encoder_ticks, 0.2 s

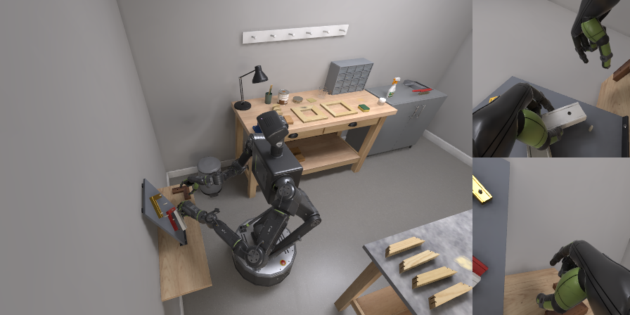R joints 12 20 -34 122 -37 -76 84, 518 -175 130, 70 6 -72, 59 -61 52, 36, tips 15 11 124, 15 82 126, 7 44 75, -10 40 66, -21 39 59. L joints 55 36 -76 102 -17 -18 56, 564 -11 148, 69 -35 -63, -26 69 -67, 16, tips 16 -26 124, 16 -69 125, 7 -45 63, -10 -43 56, -22 -42 51. Torso joints 378. Base. Camera 484 805 1227, -22 -72 -66, -96 29 0
2185,2279,1664,3438,1624,1187,3000,36,15,11,124,15,82,126,7,44,75,-10,40,66,-21,39,59,2668,2459,1189,3207,1859,1841,2680,16,16,-26,124,16,-69,125,7,-45,63,-10,-43,56,-22,-42,51,378,0,0,2048

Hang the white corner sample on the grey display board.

2185,2240,1703,3416,1620,1135,3023,36,15,12,124,15,82,126,7,44,74,-10,40,66,-21,40,59,2669,2460,1188,3208,1860,1840,2681,1,18,-47,117,18,-49,119,7,-44,63,-10,-42,56,-22,-42,51,378,0,0,2048
